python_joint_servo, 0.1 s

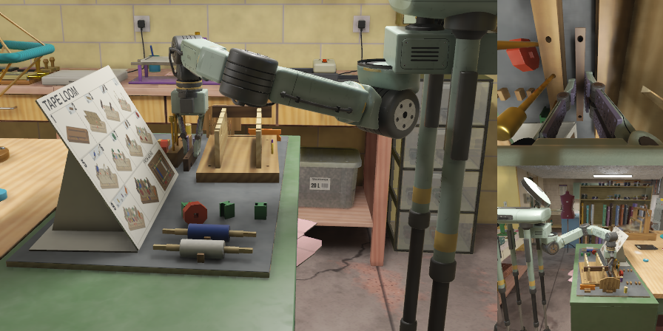R joints -41 106 84 106 73 91 24, 685 -114 909, 0 0 -100, -100 -1 0, 12. Torso joints 618. Base. Camera 400 1306 1306, 9 -95 -29, -100 -10 0
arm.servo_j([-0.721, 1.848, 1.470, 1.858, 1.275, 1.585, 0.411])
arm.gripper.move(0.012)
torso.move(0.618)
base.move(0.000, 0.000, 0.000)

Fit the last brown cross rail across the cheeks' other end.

arm.servo_j([-0.721, 1.852, 1.464, 1.855, 1.268, 1.590, 0.413])
arm.gripper.move(0.006)
